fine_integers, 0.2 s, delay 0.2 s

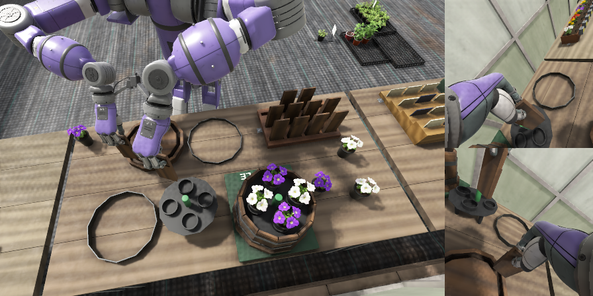R 444 -52 188, 1 0 -100, 97 26 1, 7, tips 15 35 124, 21 57 126, 5 56 126, -12 53 122. L 526 158 308, 0 0 -100, -100 10 0, 7, tips 15 -34 125, 21 -56 126, 4 -55 124, -13 -53 122. Base. Camera 746 431 838, -48 -18 -86, -30 95 -3
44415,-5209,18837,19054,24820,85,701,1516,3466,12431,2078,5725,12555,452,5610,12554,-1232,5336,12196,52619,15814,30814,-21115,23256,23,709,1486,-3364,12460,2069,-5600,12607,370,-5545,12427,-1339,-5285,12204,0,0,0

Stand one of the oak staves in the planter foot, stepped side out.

44933,-3419,17716,21708,22443,95,0,1251,5189,11822,2044,4622,12151,476,5223,12376,-1185,4937,12020,52707,11374,26242,-24379,19814,-106,0,1316,-5177,11833,2011,-4514,12174,411,-5302,12324,-1245,-4820,12009,0,-4,0
